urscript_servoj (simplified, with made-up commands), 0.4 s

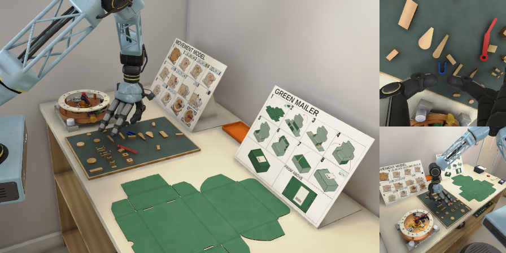R joints -2 46 47 110 -43 50 -147, 534 360 53, -8 -6 -100, -76 -64 10, 16, tips 0 -21 158, 30 124 157, 0 18 160, -30 124 157. Torso joints 524. Base. Camera 290 -1028 804, 29 83 -47, 95 -31 5
servoj([-0.0376, 0.7997, 0.8172, 1.9199, -0.7443, 0.8755, -2.5724])
rq_move(228)
set_thumb([0.000, -0.021, 0.158])
set_index([0.030, 0.124, 0.157])
set_middle([0.000, 0.018, 0.160])
set_ring([-0.030, 0.124, 0.157])
set_torso([0.524])
set_base([0.000, 0.000, 0.0000])

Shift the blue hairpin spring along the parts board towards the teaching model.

servoj([-0.0443, 0.8104, 0.8067, 1.9221, -0.7558, 0.8633, -2.5645])
